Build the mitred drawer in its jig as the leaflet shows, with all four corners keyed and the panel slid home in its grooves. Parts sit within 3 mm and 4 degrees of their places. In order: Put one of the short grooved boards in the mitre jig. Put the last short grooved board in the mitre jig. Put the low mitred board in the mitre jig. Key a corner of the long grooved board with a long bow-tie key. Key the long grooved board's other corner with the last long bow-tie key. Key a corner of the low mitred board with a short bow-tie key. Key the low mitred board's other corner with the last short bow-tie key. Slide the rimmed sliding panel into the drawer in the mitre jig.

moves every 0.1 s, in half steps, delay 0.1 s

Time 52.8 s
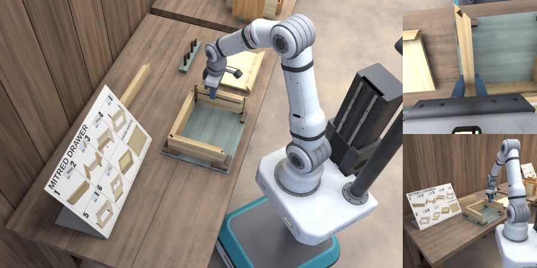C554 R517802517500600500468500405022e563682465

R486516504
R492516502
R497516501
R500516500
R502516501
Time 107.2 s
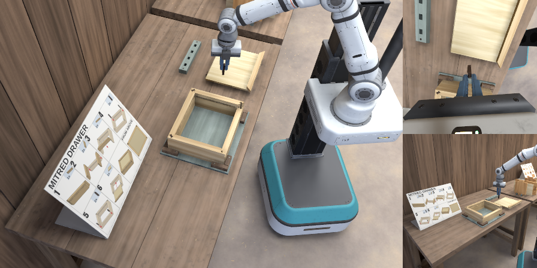C554 R530789536499600501600500507008e610683519

R551482389498456499500
R547482396498460499500
R542486409498464499500
R529504438498476499500
R514520466498488499500
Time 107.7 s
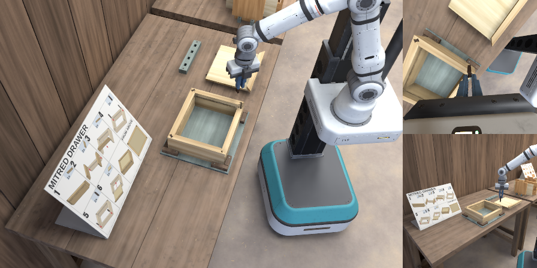C554 R543785510500600500591500542008e622678510

R502518488
R499506497500498500500
R500500500500498500500
hold
hold
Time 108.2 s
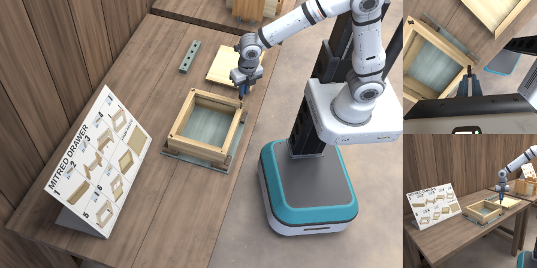C554 R544788507500600500589500545008e621679510

R503506495
R508512489499498502500
R508516489
R506516494
R501516498
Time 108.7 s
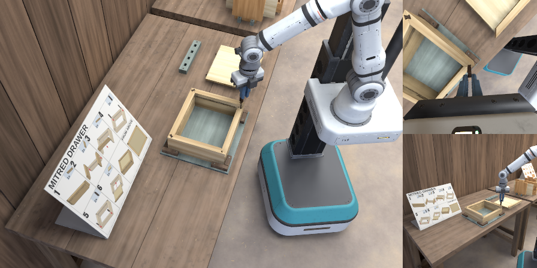C554 R545791506499600499589501546008e621679509

R500516500
R500510500
hold
hold
R500512500
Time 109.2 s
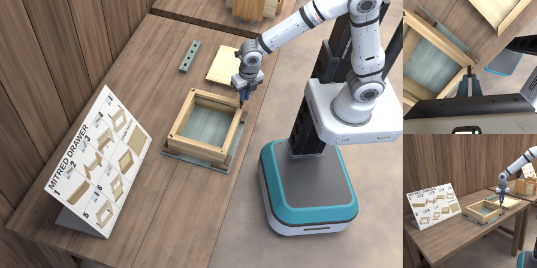C554 R545794505499600499589501546008e619679509

R500526500
R500528500
R500520500
R500512500
R500504500
